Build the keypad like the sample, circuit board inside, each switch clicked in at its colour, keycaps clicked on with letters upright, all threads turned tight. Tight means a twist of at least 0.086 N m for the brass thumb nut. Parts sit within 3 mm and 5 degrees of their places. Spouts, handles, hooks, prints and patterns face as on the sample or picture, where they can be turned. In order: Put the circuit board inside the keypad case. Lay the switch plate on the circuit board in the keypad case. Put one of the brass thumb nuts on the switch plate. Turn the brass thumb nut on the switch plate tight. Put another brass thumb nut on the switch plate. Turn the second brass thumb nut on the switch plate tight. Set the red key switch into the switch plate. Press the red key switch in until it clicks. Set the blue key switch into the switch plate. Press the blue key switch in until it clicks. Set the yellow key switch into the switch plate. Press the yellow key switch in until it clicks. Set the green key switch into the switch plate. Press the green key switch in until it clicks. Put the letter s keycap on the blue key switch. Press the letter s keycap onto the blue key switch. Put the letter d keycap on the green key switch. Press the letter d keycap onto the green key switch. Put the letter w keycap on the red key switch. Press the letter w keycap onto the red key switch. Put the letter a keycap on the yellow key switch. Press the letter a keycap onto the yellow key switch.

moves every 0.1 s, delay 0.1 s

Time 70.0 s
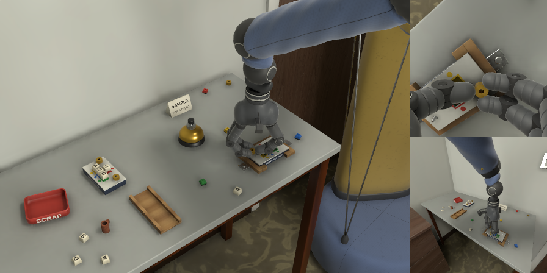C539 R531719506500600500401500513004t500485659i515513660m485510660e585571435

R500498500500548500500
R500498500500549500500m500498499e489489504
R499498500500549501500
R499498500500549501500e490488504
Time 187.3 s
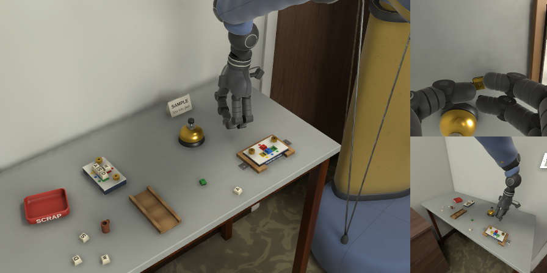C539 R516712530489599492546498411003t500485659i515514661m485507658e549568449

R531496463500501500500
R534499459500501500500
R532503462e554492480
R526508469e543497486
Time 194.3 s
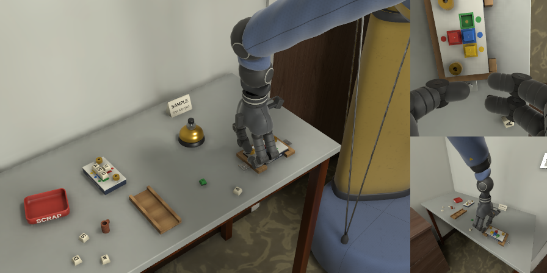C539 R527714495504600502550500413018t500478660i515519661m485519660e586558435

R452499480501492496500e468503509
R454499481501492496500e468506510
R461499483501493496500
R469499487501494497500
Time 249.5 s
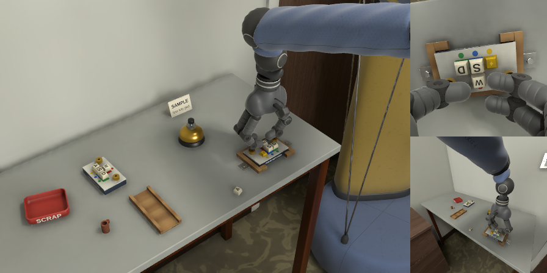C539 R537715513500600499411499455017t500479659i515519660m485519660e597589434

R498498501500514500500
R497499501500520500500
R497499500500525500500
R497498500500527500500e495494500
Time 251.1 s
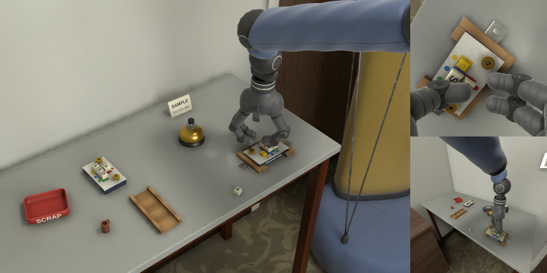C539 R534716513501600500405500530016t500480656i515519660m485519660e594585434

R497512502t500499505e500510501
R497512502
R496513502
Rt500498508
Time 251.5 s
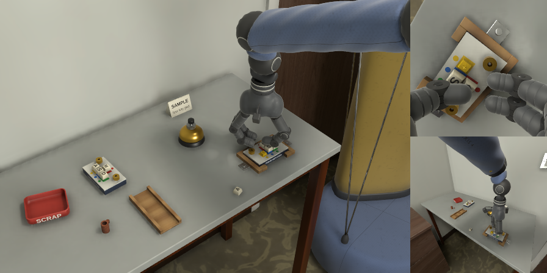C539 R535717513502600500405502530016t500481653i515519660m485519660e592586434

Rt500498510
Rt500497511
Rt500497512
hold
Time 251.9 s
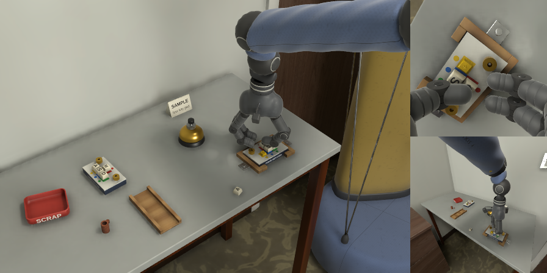C539 R535717513502600500405502530015t500481653i515519660m485519660e591586434

Rt500496513
R497511503t500495513
R497508503t500495513
R497506502t500494513
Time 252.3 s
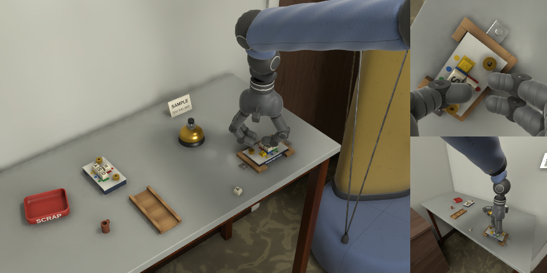C539 R535716513502600499405502530015t500482656i515519660m485519660e591585434

R498503502t500493512
R499501502
R500500502t500492509
R501498501t500492507
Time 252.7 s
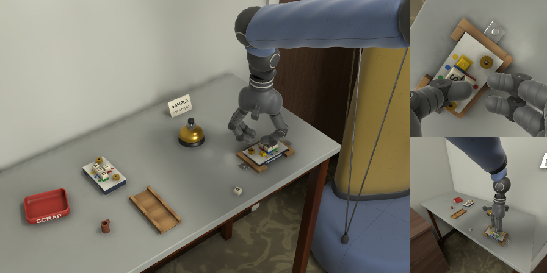C539 R534714513501600500405501530016t500481662i515519660m485519660e591584434

R502495501t500493505
R502495500500503501500t500493502
R501497498500509501500t500495500
R499498495500516501500t500499497
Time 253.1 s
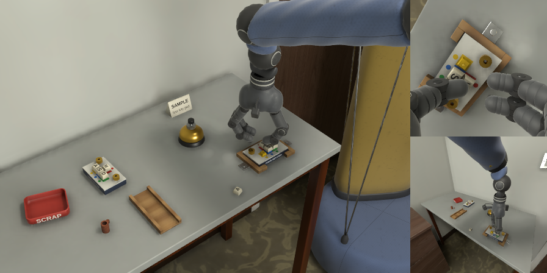C539 R534713512500600500406500533022t500474667i515519660m485519660e593582434

R497498492500524501500t500504494
R495499489500531501500t500505493e501490500
R495499487500537500500t500504495
R495499486500540500500
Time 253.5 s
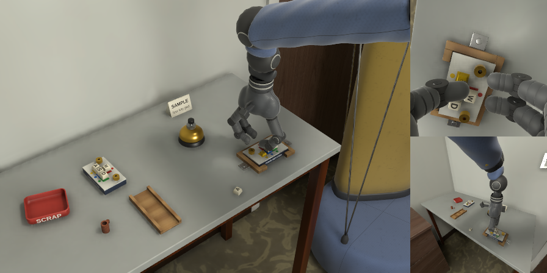C539 R532713508500600500426500567018t500478660i515519660m485519660e594579433

R494499486500540501500t500501499
R495499485500540501500
R495499486500541501500
R495499486500541500500
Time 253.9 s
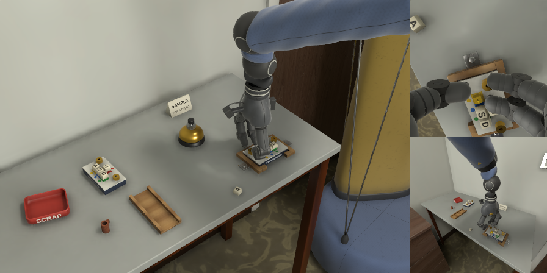C539 R529713501500600500477500597017t500479659i515519660m485519660e595574433

R495499486500540500500e495484501
R494499486500540501500e492482502
R494498485500541501500
R495498486500541501500
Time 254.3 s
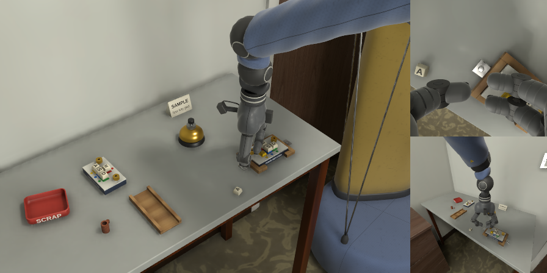C539 R527713495500600500536500593017t500479658i515519660m485519660e593566433

R495498486500540501500
R495499486500540501500
R494499485500541500500e489484503
R494499486500541500500
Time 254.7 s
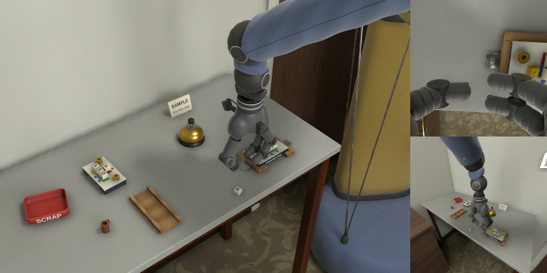C539 R524713488500600501583499556017t500479658i515519660m485519660e592560434

R494499485499541501500
R495499486500540501500
R495498485500540501500
R495498486500540501500e486484506
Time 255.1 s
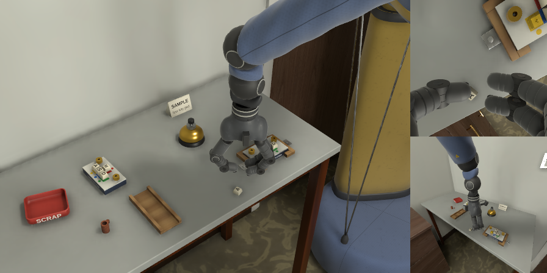C539 R521713482500600500600500499017t500479658i515519660m485519660e587553436

R495498486500540500500e483484507
R495499487500537500500e486488506
R496502490500531501500e488494505
R497504492500524501500e488499504
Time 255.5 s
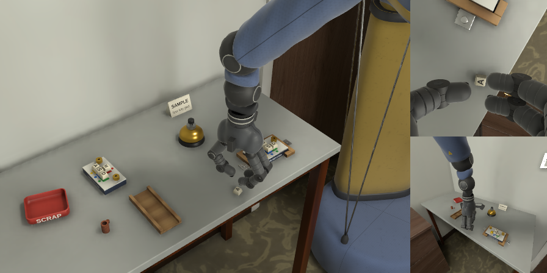C539 R519713476501600500584500445017t500479658i515519660m485519660e582545438

R499507495500515500500e490505502
R500507498499508500500
hold
hold
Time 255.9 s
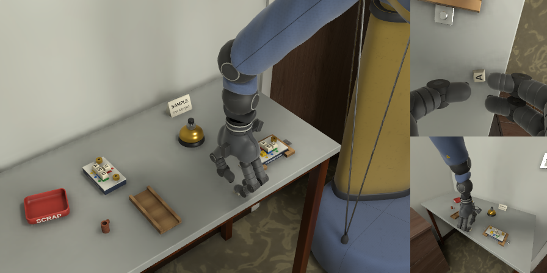C539 R518716473501600500571499429017t500479658i515519660m485519660e579545439

hold
hold
hold
R501501501
R501503501501501501500
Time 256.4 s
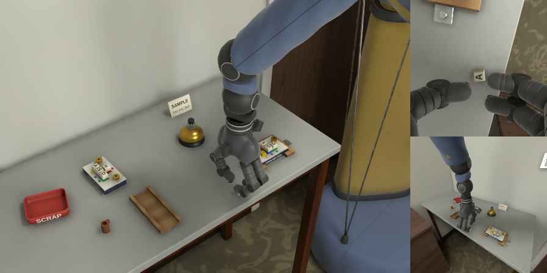C539 R518716473500600499571499430017t500479658i515519660m485519660e579545439

R500505500e505515496
R501508500e508521494
R501510501e505524495
R501510501e506524495
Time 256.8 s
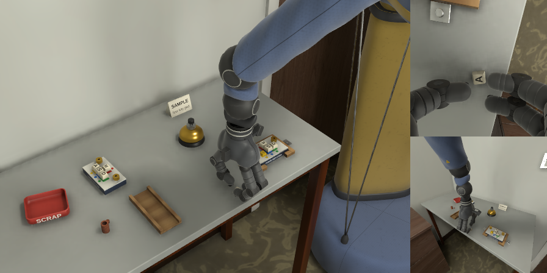C539 R518720473500600501570501429017t500479658i515519660m485519660e581550438

R500507501e508522495
R501503501e508518496
R501500501e504513498
Re499507500
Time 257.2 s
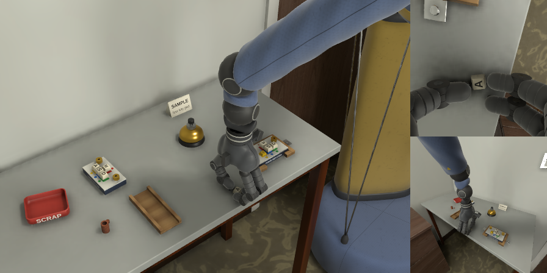C539 R518723473500600501570501429017t500479658i515519660m485519660e585557436

hold
hold
Rt500504500i500496500m500496500
Rt500505500i500495500m500495500
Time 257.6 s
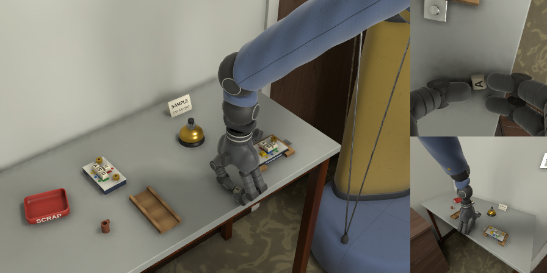C539 R518723473500600500570501429017t500480658i515519660m485519660e586558435

Ri500495500
Rt500504500i500495500m500495500
Rt500499500i500499500m500495500
Rm500495500
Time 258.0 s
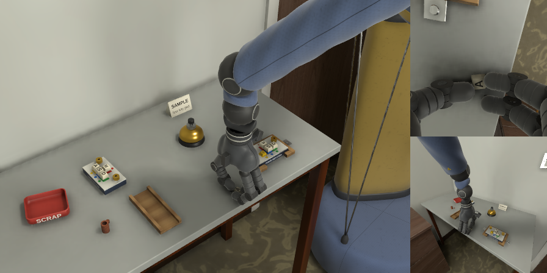C539 R518723473500600500570501429008t500484659i515515661m485513660e586558435

Ri500500499m500495500
Rt500501499i500498499m500501500
Rt500504498i500497498m500500499
Rt500505498i500495498m500499499
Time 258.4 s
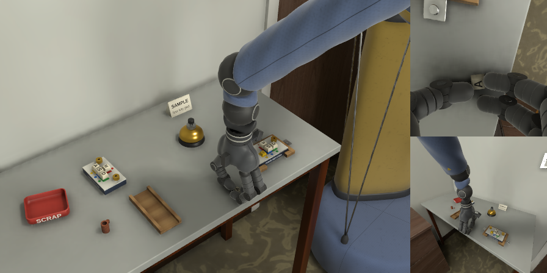C539 R518723473500600500570501429007t500483659i515515660m485509660e586558435

Rt500505498m500498499
hold
hold
R501491501
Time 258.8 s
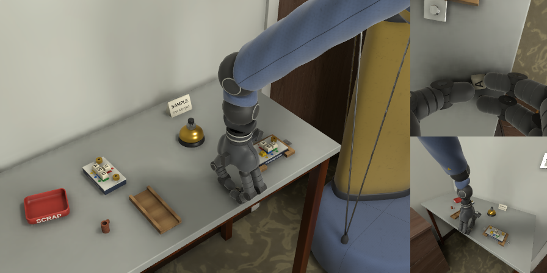C539 R518723473500600500570501429006t500484659i515515661m485508659e586558435

R502482503500501500500
R505476508500502500500
R508475515500503500500
R514482524500506500500
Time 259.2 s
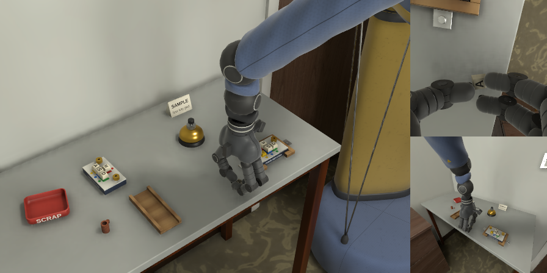C539 R519716475500600500569500428005t500484659i515515661m485508659e587553436

R520492534500508500500
R524498542500510500500
R527499546500511500500i500493497m500499500
R525499543500510500500e486506502
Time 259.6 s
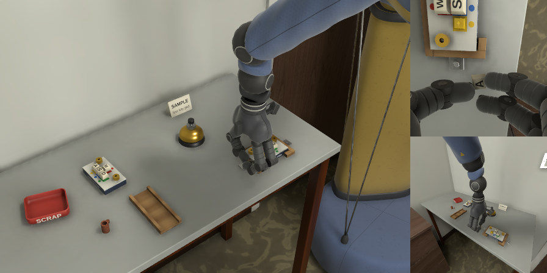C539 R528713490500600500559500419005t500484659i515515661m485508659e586550436

R521499535500508500500e486505502
R514499524500506500500
R509499515
R504498507500501500500
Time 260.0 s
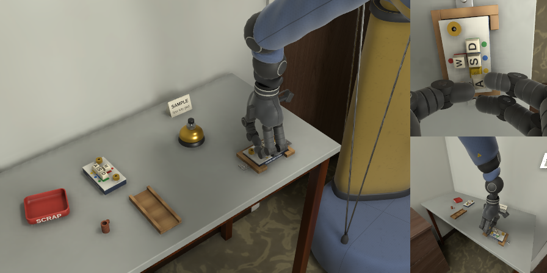C539 R535713503499600500550500413005t500484659i515515661m485507659e581552437

hold
hold
hold
R500500501500501500500
R500502502500502500500
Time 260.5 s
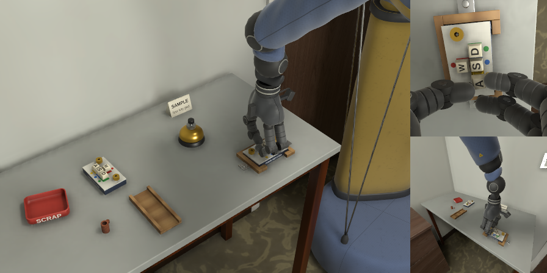C539 R536713504499600500550500413005t500484659i515515661m485507659e581552437

R500504502
R500506501500501500500
R500505501
R501503501
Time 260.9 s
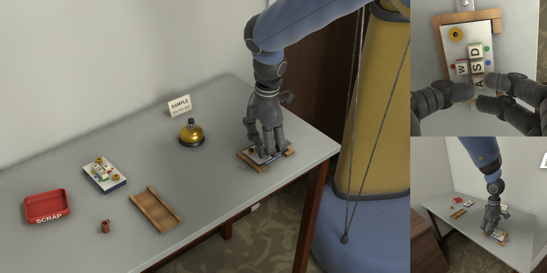C539 R536715504500600500548500412005t500484659i515515661m485507659e580554437

hold
hold
R501499501
hold
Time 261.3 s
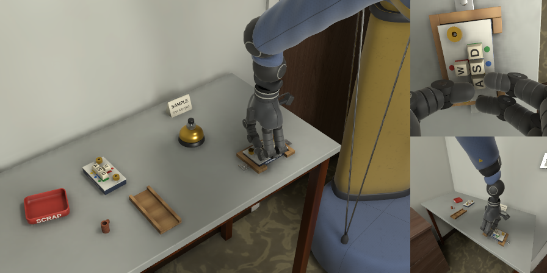C539 R536716504499600500548500412005t500484659i515515661m485507659e580555437

Rt500503499i500494497
Rt500501500i500498499
Rt500499500i500501500m500501500
Rt500498499i500503500m500503500
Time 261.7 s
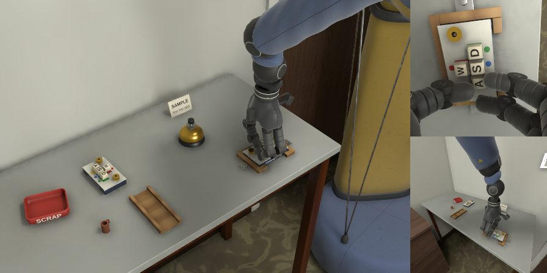C539 R536716504500600500548500412005t500484659i515515661m485507659e580555437

Rt500496499i500504500m500504500
Rt500495500i500505500m500510501
Rt500497500i500502499m500509501
Rt500499500
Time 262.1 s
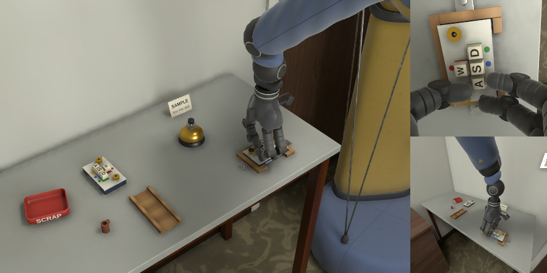C539 R536716504500600500548500412012t500480658i515519661m485512659e580555437

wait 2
Rm500501500
hold
R501498501
R501495501
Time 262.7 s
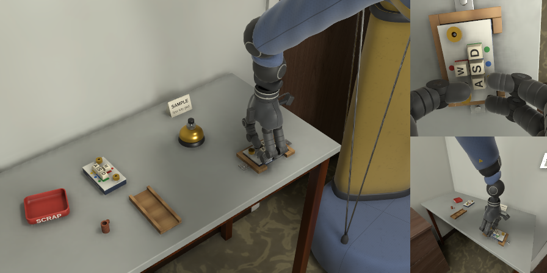C539 R536716504500600500548500412017t500479658i515519660m485519660e580555437

R502492500
R505493498
R508496496
R509498495
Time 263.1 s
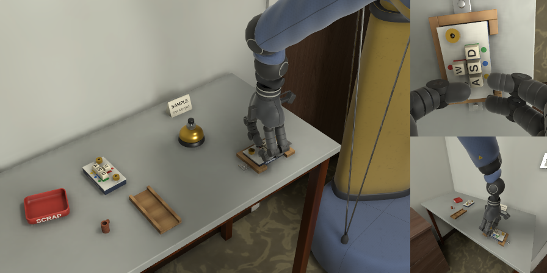C539 R537714503500600500548500412017t500479658i515519660m485519660e581553437

R508499495500500499500
R506500497
R503501500500500500500
R501502501
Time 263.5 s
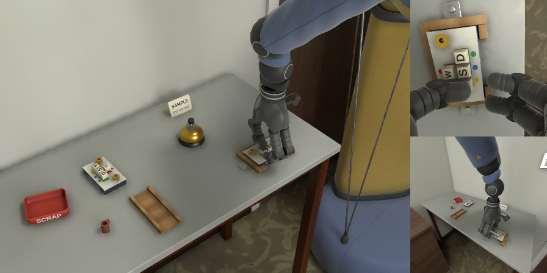C539 R539715501500600500548500412017t500479658i515519660m485519660e584552436

R501503501
R501505500
R501508500
R501510500t500499503
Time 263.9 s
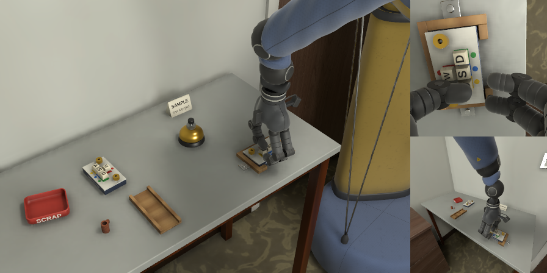C539 R540716501500600501547501412015t500481655i515519660m485519660e585554436

R501512499t500497505
R501512498t500496507
R502512498t500495509
Rt500494511
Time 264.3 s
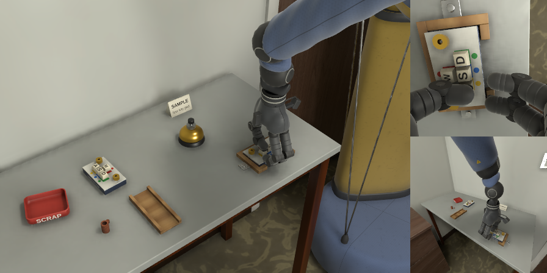C539 R539717502499600502547502412013t500483652i515519660m485519660e586556435

R502512497t500492512
Rt500491513
Rt500490514
Rt500489514
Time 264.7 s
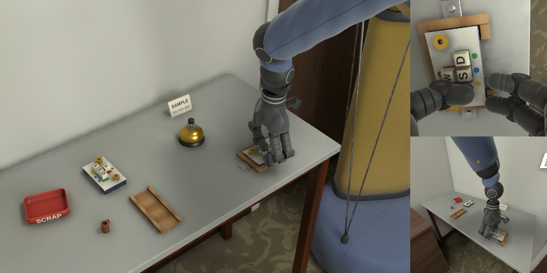C539 R539717502499600502547502412013t500484653i515519660m485519660e587556435

Rt500488515
R502512498t500481515i500506500m500506500
R502510498t500469514i500514500m500514500
R501507499t500457517i500522510m500522510
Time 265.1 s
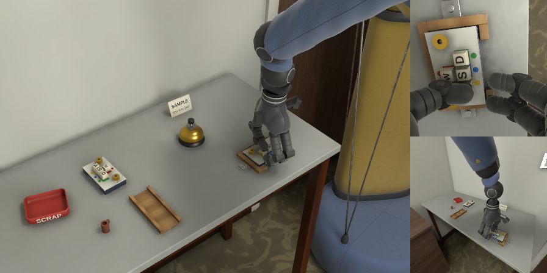C539 R540717501499600502547502412017t500482655i515522660m485521660e587555435

R500504501t500447521i500525518m500525518
R499502505t500439517i500521514m500522514
R498502507t500436511i500520508m500520508
R497503508t500438505m500513503
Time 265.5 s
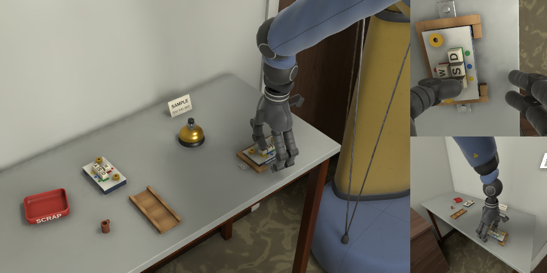C539 R540713500498600502548503412071t500456671i515550676m485550676e589552435

R499497505t500483498
R501482501t500518503
R504474502t500527504m500501500
R503471504t500520503i500501500
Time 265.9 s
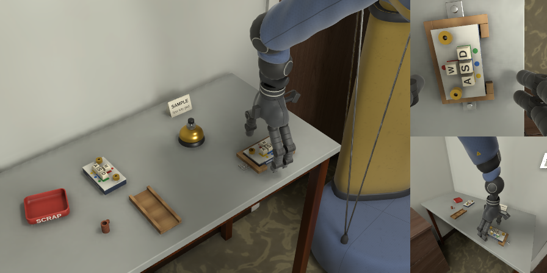C539 R539711501500600500547500412115t500423675i515560678m485560678e586551436

R502480507t500510501
R500491510
R500497513e488501503
R500499514e487502503
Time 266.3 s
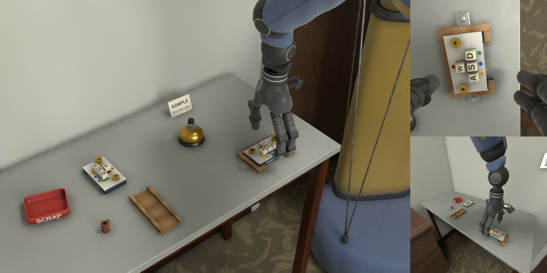C539 R540704504500600500548500412100t500437677i515560678m485561678e585544437

R501499513
R502499511
R502498508
R501499505
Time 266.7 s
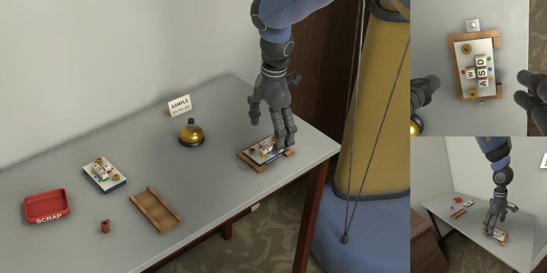C539 R540704509500600500548500412100t500438677i515560678m485561678e581544439

hold
hold
hold
R499497500499500501500t500495500i500506500m500505500
R497495498497500503500t500486500i500514500m500514500
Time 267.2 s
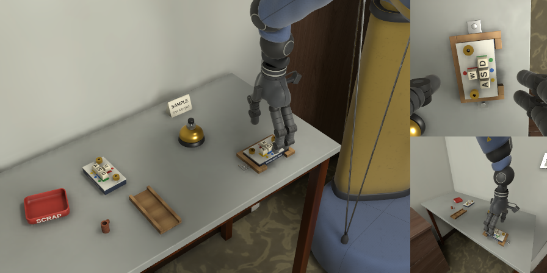C539 R540704510500600500548500412100t500438677i515560678m485561678e580545439

R493491495495500507500t500479500i500520500m500521500
R489488493493500510500t500477500i500520501m500521500
R487486490491500512500t500485500i500512501m500513500
R486485489489500513500i500511499m500510499
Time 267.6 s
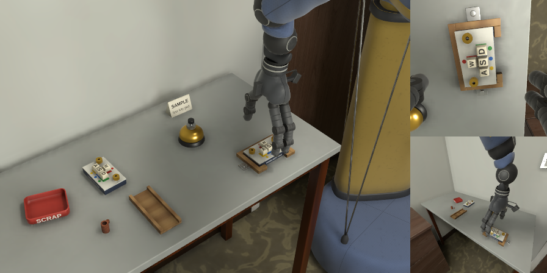C539 R536701507491599494548499412140t500417677i515580678m485581679e581543439

R484485488489500514500t500495499i500506499
R484485489489500514500t500497500
R485485488489500514500m500501500
R485484488489500514500
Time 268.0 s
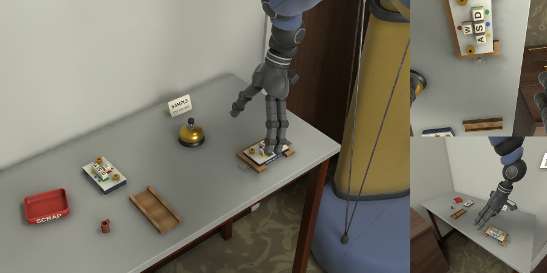C539 R529695501472594479548494412152t500408676i515590678m485590678e581542439

R485485489489499515500t500501500
R485485489489499515500e498513498
R486486489489500513500e499513498
R488487491490500511500e504516497
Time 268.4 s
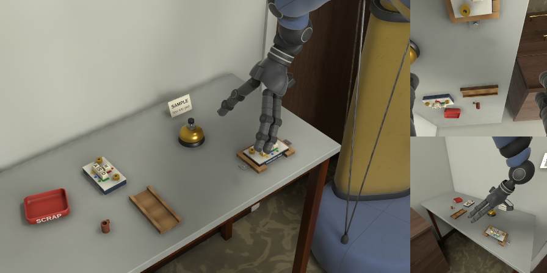C539 R521688495454582465550491414152t500408677i515591678m485591678e580545438

R491491494493500508500e509518494
R495494497496500505500e511514494
R499497500498500503500e508508495
R500498502e505505497
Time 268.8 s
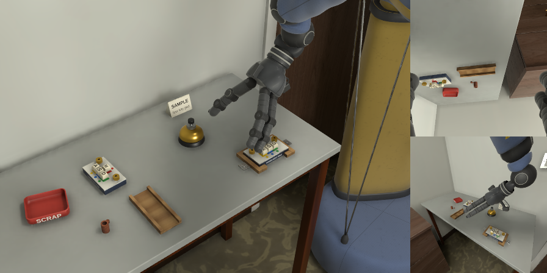C539 R517685491445572457551488415152t500408677i515591678m485591678e582549437

Re503504498
Re503504498
Re504504497
Re504504497
